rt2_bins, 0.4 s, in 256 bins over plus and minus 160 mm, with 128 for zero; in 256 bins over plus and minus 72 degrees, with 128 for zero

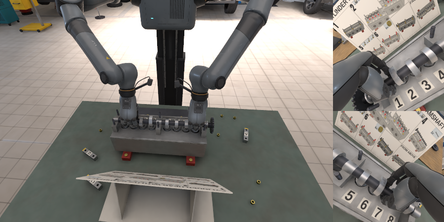R 559 -106 158, -30 1 -95, 95 -1 -30, 6, tips 17 31 123, 25 63 125, 6 45 64, -13 42 57. L 559 143 157, -31 0 -95, -95 0 31, 9, tips 17 -29 123, 25 -63 125, 6 -45 63, -14 -42 56. Base. Camera 1051 86 704, -72 -8 -69, -9 100 -2

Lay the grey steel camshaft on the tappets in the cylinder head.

0 128 128 128 128 128 128 255 128 128 128 128 128 128 128 128 128 128 128 128 129 128 128 128 128 128 212 128 133 128 128 122 128 128 128 130 128 129 130 128 128 128
